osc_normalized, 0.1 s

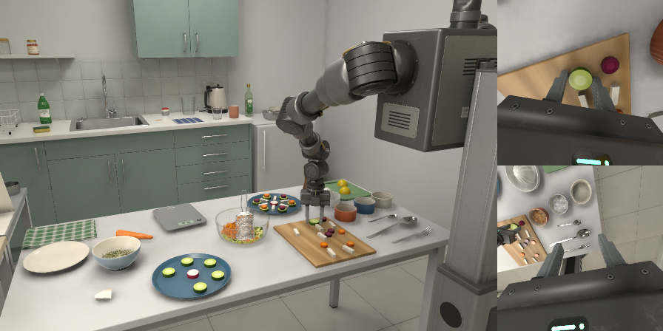R 500 -259 372, 0 0 -100, -3 -100 0, 60. L 505 106 26, -1 0 -100, -52 -86 0, 41. Base. Camera -655 866 665, 88 -37 -29, -39 -92 -1

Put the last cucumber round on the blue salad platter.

[0.000, 0.000, 0.000, 0.000, 0.000, 0.000, -0.10, 0.000, 0.000, 0.000, 0.002, 0.004, 0.000, 0.29, 0.000, 0.000, 0.000]
